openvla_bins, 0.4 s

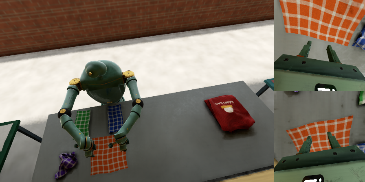R -338 471 1032, 3 63 78, -17 -76 62, 53. L -98 433 1045, 5 62 78, -16 -77 62, 53. Base. Camera 1955, -4 -62 -78

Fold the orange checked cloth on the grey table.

121 152 150 128 128 128 124 119 151 150 127 130 130 123 128 128 128
